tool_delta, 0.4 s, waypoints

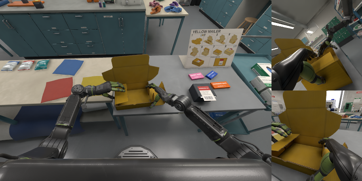R 83 566 360, -65 76 8, -10 -18 98, 96, tips 15 -25 115, 21 116 117, 7 121 116, -15 118 116, -28 111 97. L -113 542 364, 68 72 14, -70 70 -13, 84, tips 16 0 125, 21 -97 126, 4 -101 125, -13 -97 121, -27 -94 107. Base. Head 0 54. Camera 1429, 0 81 59, 100 0 0

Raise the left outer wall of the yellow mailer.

R500499502501500501500t500498499i500500500m497499500r502496502l500501500 L500502505494500500498t499497500i500500500m500500501r500499500l499497498 B500500500
